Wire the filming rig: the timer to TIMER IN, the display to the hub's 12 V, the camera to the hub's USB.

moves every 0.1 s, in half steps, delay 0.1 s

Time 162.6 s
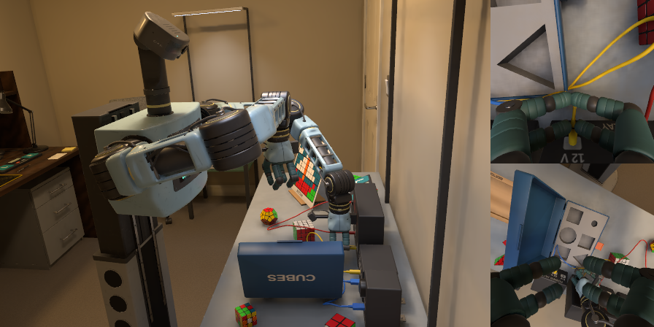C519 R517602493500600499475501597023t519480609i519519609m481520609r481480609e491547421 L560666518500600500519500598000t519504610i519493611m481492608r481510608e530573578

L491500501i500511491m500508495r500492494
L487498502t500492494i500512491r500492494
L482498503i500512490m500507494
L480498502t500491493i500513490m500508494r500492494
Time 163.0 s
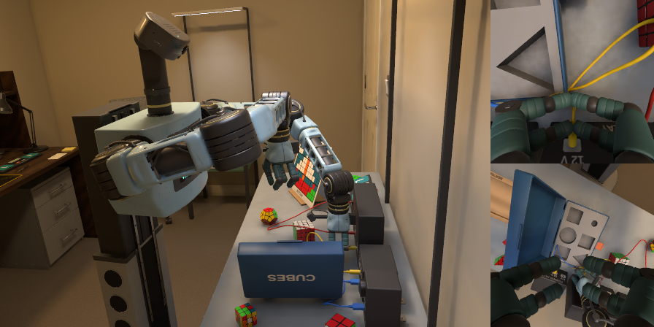C519 R517602493500600499475501597023t519480609i519519609m481520609r481480609e491547421 L559666518500600500519500598000t519503610i519493610m481494607r481508607e530573578

L480498502i500513489m500508494r500492494
L481498501t500491493i500514489m500508494r500492494
L484498502t500490492i500515488m500508494r500492494
L486498501i500515487r500492493
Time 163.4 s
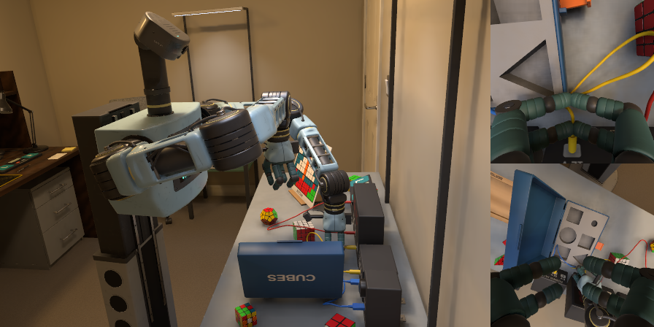C519 R517602493500600499475501597023t519480609i519519609m481520609r481480609e491547421 L556666519500600500519500598000t519503610i519493610m481496606r481507606e530573580

Lt500490491i500516487m500508493r500491493
Li500516486m500509493
hold
hold
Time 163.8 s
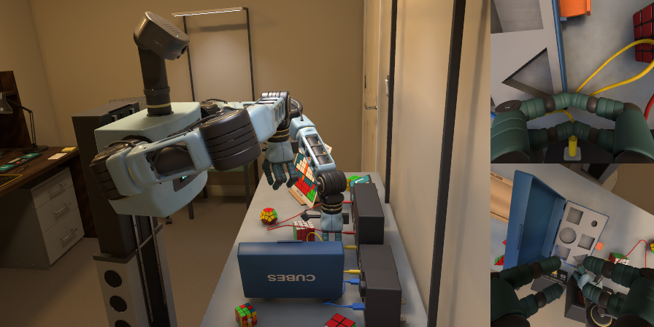C519 R517602493500600499475501597023t519480609i519519609m481520609r481480609e491547421 L555666519500600500519500598000t519503610i519493610m481496606r481506606e530573580

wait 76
Lt500491492i500514488m500507494r500492494
Lt500500496i500505493m500499498r500500498
Lt500512499i500493498m500489502r500509502
Lt500515500i500487499m500485503r500513503
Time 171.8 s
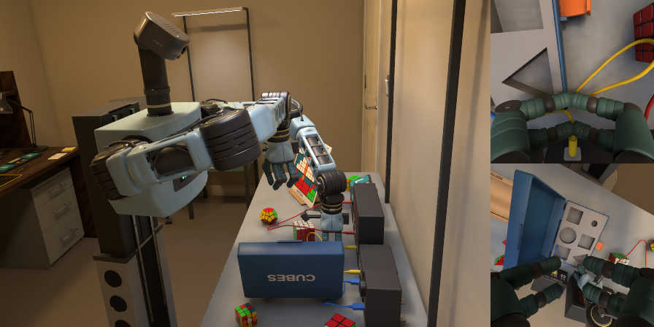C519 R517602493500600499475501597023t519480609i519519609m481520609r481480609e491547421 L555666519500600500519500598000t519505609i519493609m481495606r481507606e530573580

Lt500513501
hold
hold
hold
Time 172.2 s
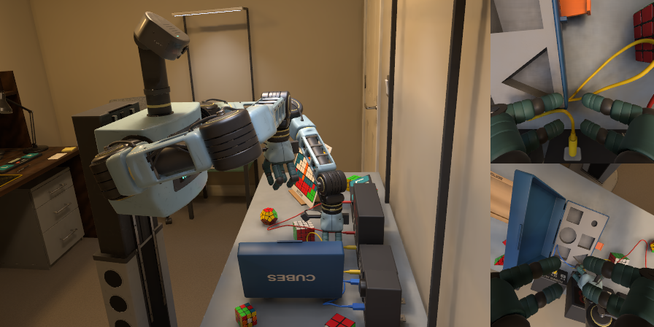C519 R517602493500600499475501597023t519480609i519519609m481520609r481480609e491547421 L555666519500600500519500598020t519518609i519482609m481482609r481518609e530573580

hold
L502500499501500502500
L506500498501500504500
L510500497501500509500
L513498498501500509500
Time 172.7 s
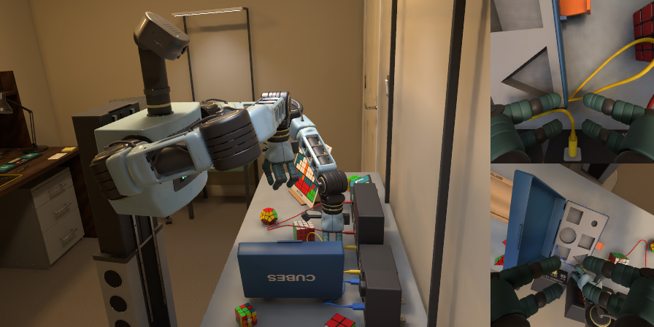C519 R517602493500600499475501597023t519480609i519519609m481520609r481480609e491547421 L555666519499600500519500598022t519519609i519480609m481481609r481519609e530573580

L516498498503500510500
L515500497503500510500
L509500496
L505498496501498504500
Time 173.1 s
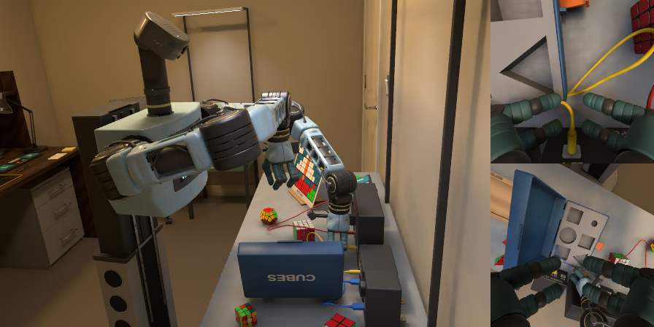C519 R517602493500600499475501597023t519480609i519519609m481520609r481480609e491547421 L558666519492600501519500598023t519519609i519480609m481481609r481519609e530574577

L502498499
hold
hold
Lt500495500i500505500m500505500r500495500
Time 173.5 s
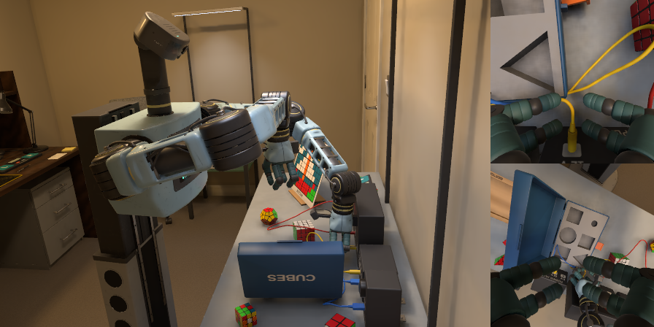C519 R517602493500600499475501597023t519480609i519519609m481520609r481480609e491547421 L559666518490600501518500598023t519519609i519480609m481481609r481519609e531575576

hold
Lt500495500i500505500m500505500r500495500
Lt500495500i500505500m500505500r500495500
Lt500495500i500505500m500505500r500495500
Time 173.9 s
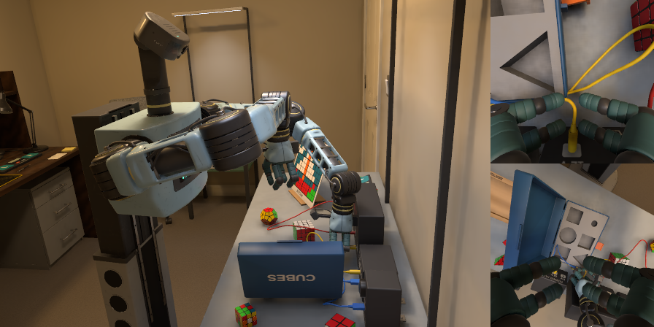C519 R517602493500600499475501597023t519480609i519519609m481520609r481480609e491547421 L559667518490600501518500598013t519514609i519484609m481485609r481515609e531575576

Lt500495500i500505500m500505500r500495500
Lt500495500i500506499m500505500r500497500
Lt500495500i500506499m500505500r500501500
Lt500495500i500506499m500505500
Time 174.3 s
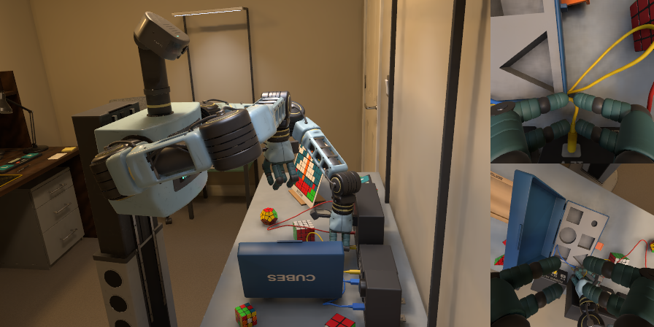C519 R517602493500600499475501597023t519480609i519519609m481520609r481480609e491547421 L559666518490600501518500598002t519508609i519489610m481491609r481511610e531575576

Lt500495500i500506500m500499500
Lt500494499i500501498
Lt500498498i500503497m500503498r500496498
Lt500495495i500509493m500510494r500490494
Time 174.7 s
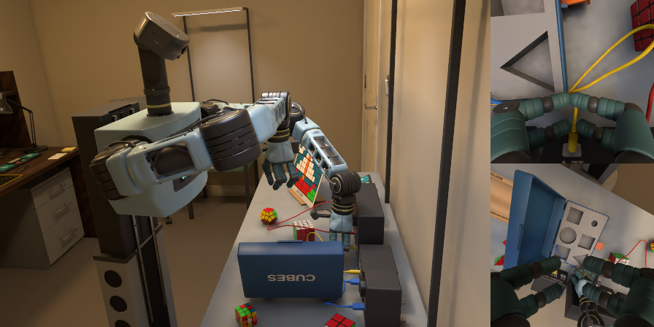C519 R517602493500600499475501597023t519480609i519519609m481520609r481480609e491547421 L559666518490600501518500598000t519503610i519491611m481491609r481513610e531575576

Lt500493493i500515489m500515490r500486490
Lt500492493i500515488m500515489r500486489
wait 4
L500498500
L501498502
hold
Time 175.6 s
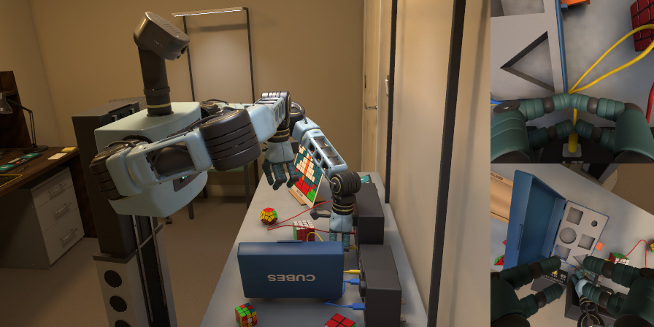C519 R517602493500600499475501597023t519480609i519519609m481520609r481480609e491547421 L559666518490600502518500598000t519503608i519493609m481495608r481511609e531575576

hold
hold
L503500500499500498500
L504498499499500496500
L509498499r500486489
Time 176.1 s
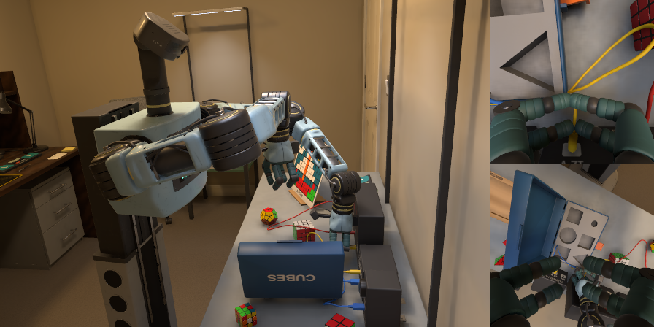C519 R517602493500600499475501597023t519480609i519519609m481520609r481480609e491547421 L559666518491600501518500598000t519503608i519493609m481495608r481511609e531575576

L512498496499500496500
L516498495
L519498496m500512490r500488491
L522498496
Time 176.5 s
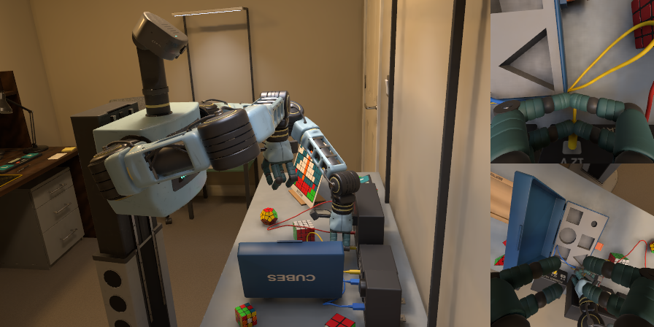C519 R516602493500600499475501597023t519480609i519519609m481520609r481480609e491547421 L560666518493600501519500598000t519503608i519493609m481496608r481509608e531575576

L522500496
L522500496i500514488
hold
hold
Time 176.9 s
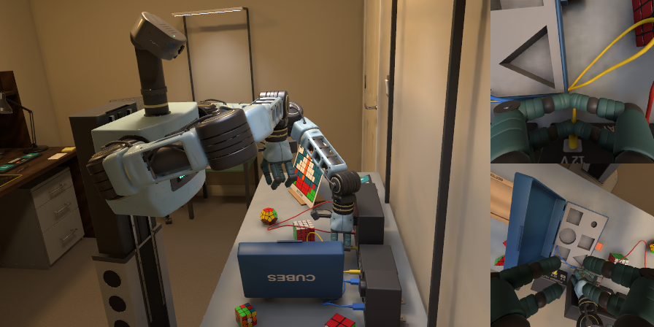C519 R516602493500600499475501597023t519480609i519519609m481520609r481480609e491547421 L560666518493600501519500598000t519503608i519493609m481495608r481509608e531575575

hold
L519500499
L516500498
L510500500
L504500502
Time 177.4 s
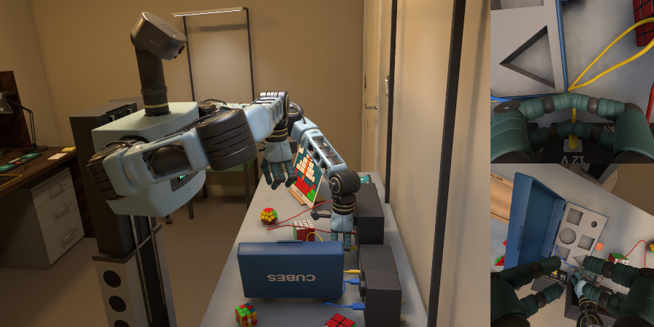C519 R516602493500600499475501597023t519480609i519519609m481520609r481480609e491547421 L560666518493600501519500598000t519503608i519493609m481495608r481509608e531575575

L501500502
L498500501
hold
hold
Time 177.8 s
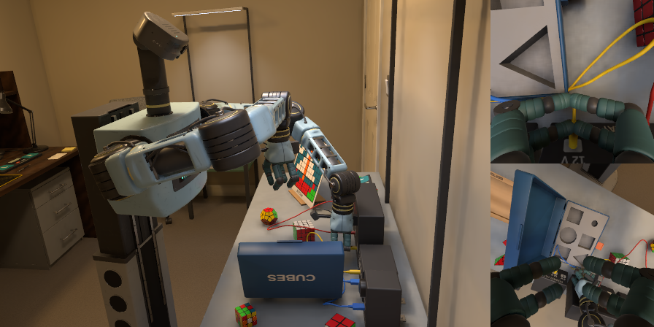C519 R517602493500600499475500597023t519480609i519519609m481520609r481480609e491547421 L560666518493600501519500598000t519503608i519493609m481495608r481509608e531575576

hold
hold
L498500501
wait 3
Li500514489
Lt500498496i500508492m500506493r500493494
Lt500508500i500497498m500495499r500503499
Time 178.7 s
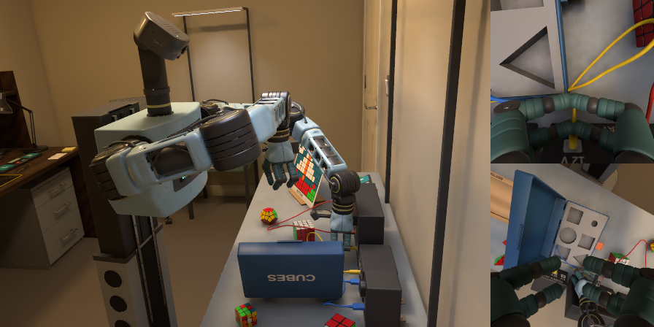C519 R517602493500600499475501597023t519480609i519519609m481520609r481480609e491547421 L560666518493600501519500598000t519503608i519493609m481495608r481509608e531575576

Lt500515501i500489500m500486501r500510501
L500498500t500514502i500487501m500485502r500512502
Lm500487501
Lt500504500m500494500r500505501
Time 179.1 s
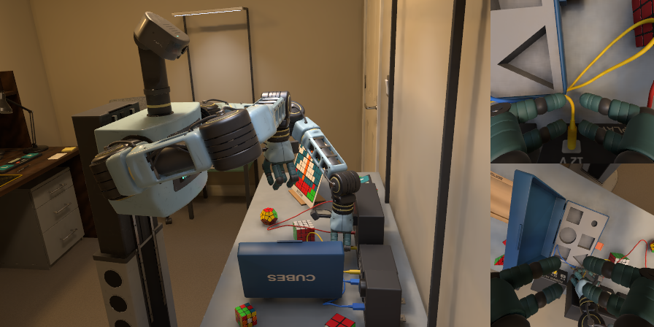C519 R517602493500600499475501597023t519480609i519519609m481520609r481480609e491547421 L560666518493600501518500598017t519517609i519484609m481484609r481517609e531575576

Li500498500m500499500
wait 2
L497500500
L496502498t500495500i500505500m500505500r500495500
hold
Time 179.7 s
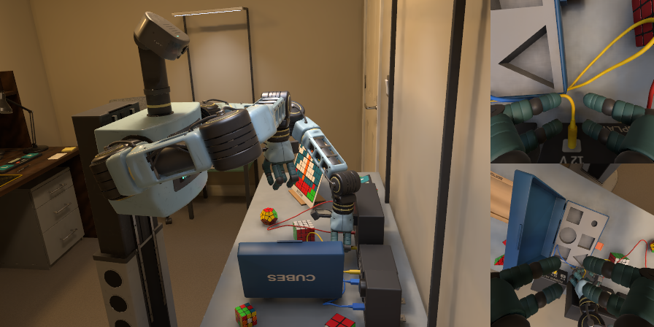C519 R517602493500600499475501597023t519480609i519519609m481520609r481480609e491547421 L560666518493600501518500598023t519519609i519481609m481481609r481520609e531575576

Lt500495500i500505500m500505500r500495500
Lt500495500i500505500m500505500r500495500
L497498500t500495500i500505500m500505500r500495500
Lt500495500i500505500m500505500r500495500
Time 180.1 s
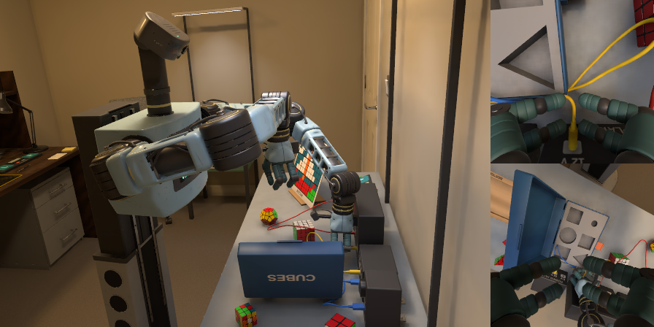C519 R517602493500600499475501597023t519480609i519519609m481520609r481480609e491547421 L560667518493600501518500598011t519513609i519486609m481486609r481515609e531575576

Lt500495500i500505500m500505500r500495500
Lt500495500i500505500m500505500r500500499
Lt500495500i500505500m500501500r500501500
Lt500495500i500505500
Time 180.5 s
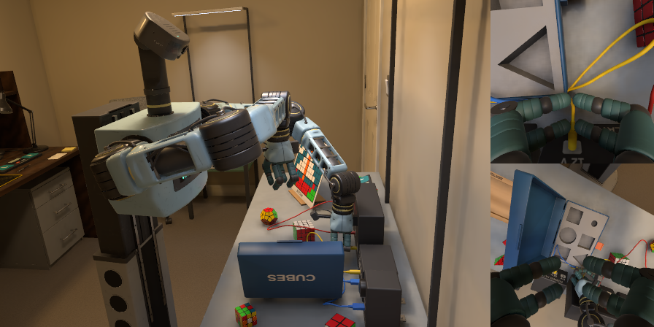C519 R517602493500600499475501597023t519480609i519519609m481520609r481480609e491547421 L560667518493600501518500598000t519507609i519492609m481491610r481511609e531575576

Lt500495500i500505500
Lt500495499i500506499m500499499
Li500507499
Lt500497498i500504497m500502499r500498499
Lt500494495i500508493m500507496r500493496
Lt500491492i500513488m500512492r500488492
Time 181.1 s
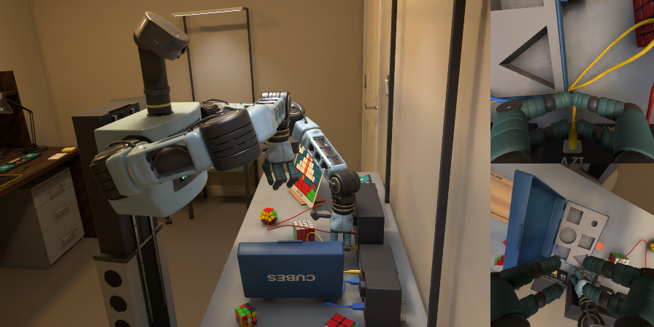C519 R517602493500600499475501597023t519480609i519519609m481520609r481480609e491547421 L560666518493600501518500598000t519504611i519493612m481491609r481512609e531575576

L496500501t500489490i500516485m500513490r500486489
Lt500491492i500514488m500509493r500491493
Li500513489
Li500514489m500509493
Lt500491492i500514488m500510492r500491493
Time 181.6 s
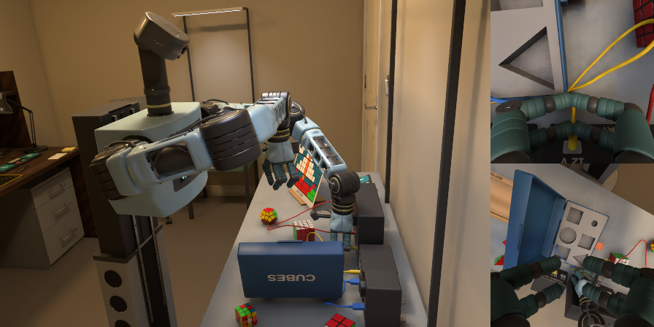C519 R517602493500600499475501597023t519480609i519519609m481520609r481480609e491547421 L560666518493600501519500598000t519503609i519494610m481495607r481508607e531575576

Li500515487r500490492
Lt500490492m500511492
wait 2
Lm500511491
L499500498
Lt500496495i500509491m500505495r500494495
Lt500507498i500497496m500495499r500504499
Lt500515500i500488499m500487502r500511502
Lt500514500i500487500m500486502r500512502
Lt500510501r500510503
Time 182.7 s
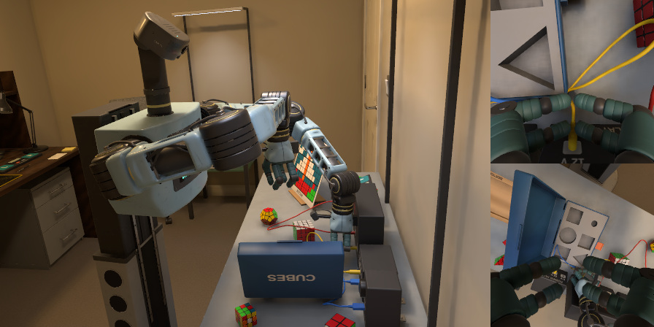C519 R517602493500600499475501597023t519480609i519519609m481520609r481480609e491547421 L560667518493600501518500598013t519515609i519486609m481486608r481515608e531575576

Lr500505501
Lm500498500r500501500
hold
hold
L497490500
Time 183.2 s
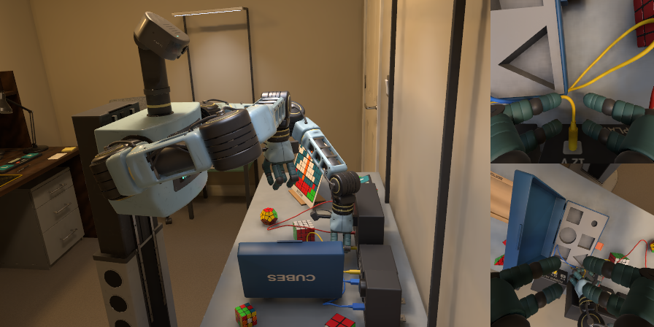C519 R517602493500600499475501597023t519480609i519519609m481520609r481480609e491547421 L560667518493600501518500598022t519519609i519481609m481480609r481520609e531575576

L497478500
L496460501e500474507
L494446502
L491430509500506500500
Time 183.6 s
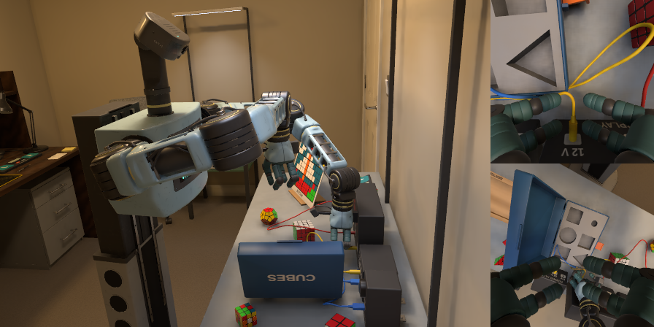C519 R517602493500600499475501597023t519480609i519519609m481520609r481480609e491547421 L560661518493600501519501598023t519519609i519481609m481480609r481520609e530571578

L489416515500512500500
L488402528500524497500
L489390540500534497500
L490384547499540496500
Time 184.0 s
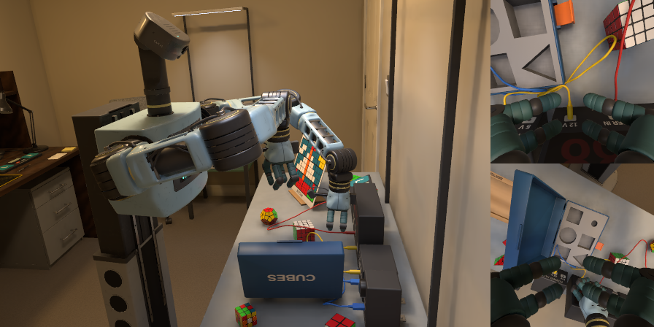C519 R517602493500600499475500597023t519480609i519519609m481520609r481480609e491547421 L558645522495600501530500595023t519519609i519481609m481480609r481519609e528564585

L490380551499544496500
L490378554499546496500
L490380554499546498500
L490384551499544498500
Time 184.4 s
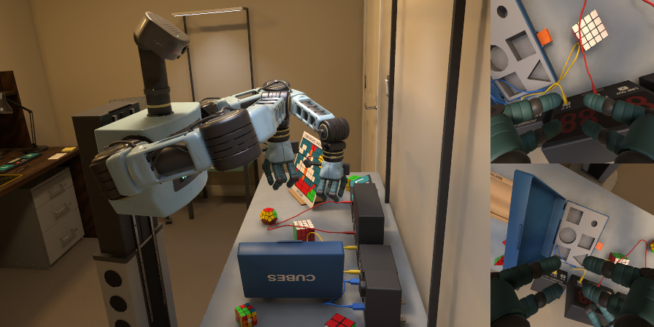C519 R517602493500600499475500597023t519480609i519519609m481520609r481480609e491547421 L557625531498600501554500584023t519519609i519481609m481480609r481519609e521557597

L491392549499540498500e463472541
L491414539499532498500
L494438526499524498500
L495464514
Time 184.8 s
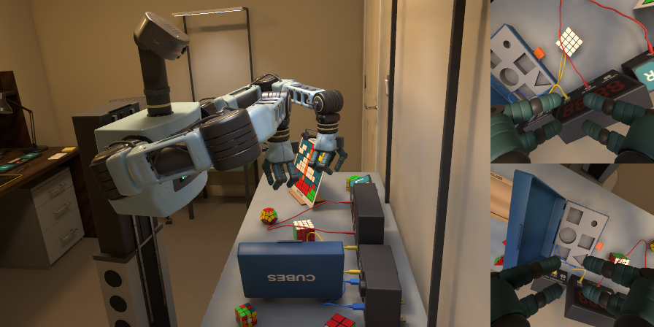C519 R517602493500600499475501597023t519480609i519519609m481520609r481480609e491547421 L556609539500600499570501572023t519519609i519481609m481480609r481519609e515554604

hold
hold
hold
hold
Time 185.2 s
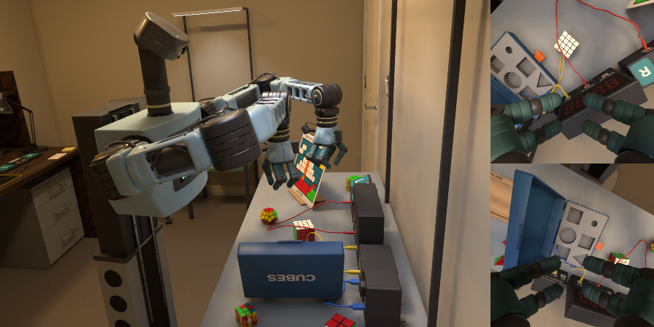C519 R517602493500600499475501597023t519480609i519519609m481520609r481480609e491547421 L556607539500600499571501570023t519519609i519481609m481480609r481519609e514553604

hold
hold
hold
L496498498
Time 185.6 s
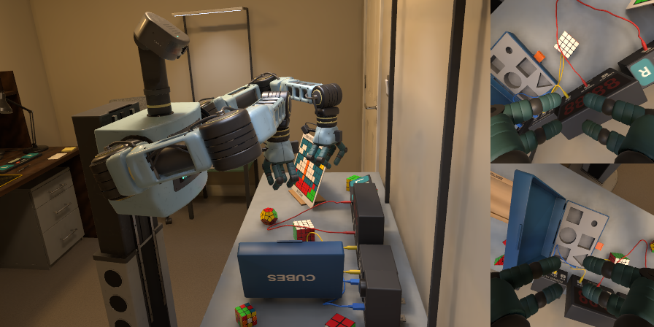C519 R517602493500600499475501597023t519480609i519519609m481520609r481480609e491547421 L556607539500600499571501570023t519519609i519481609m481480609r481519609e514553604

hold
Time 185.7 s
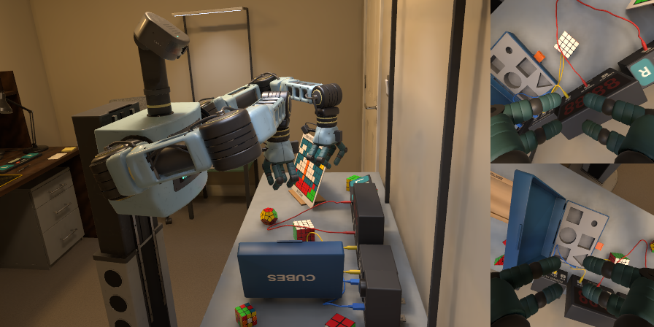C519 R517602493500600499475501597023t519480609i519519609m481520609r481480609e491547421 L556607539500600499571501570023t519519609i519481609m481480609r481519609e514553604

hold
hold
hold
hold
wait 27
done
